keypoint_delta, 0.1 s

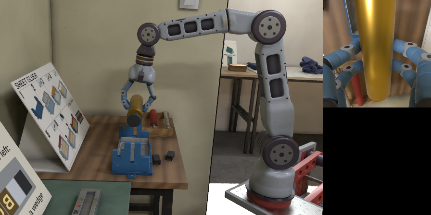R -73 301 1100, -14 99 1, -99 -14 -3, 43, tips 18 -29 146, 18 29 146, -18 29 146, -18 -29 146. Base. Camera 454, 1 27 96, 100 -5 0

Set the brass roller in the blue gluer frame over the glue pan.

R508500445476498497506499498t500536484i500452474m500452474r500548474 B500500500
